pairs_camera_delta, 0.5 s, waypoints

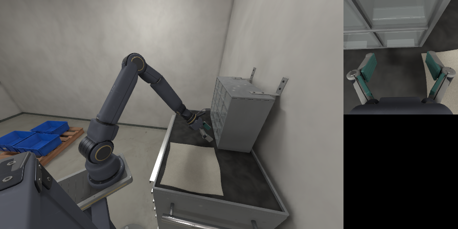R 218 111 648, 77 61 19, -18 49 -85, 92. Camera 1432, 0 -87 -50

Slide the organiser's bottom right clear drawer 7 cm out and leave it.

position x=+21 y=+10 z=+0 rotation rx=+0.0 ry=-0.4 rz=-0.3 grip=-44
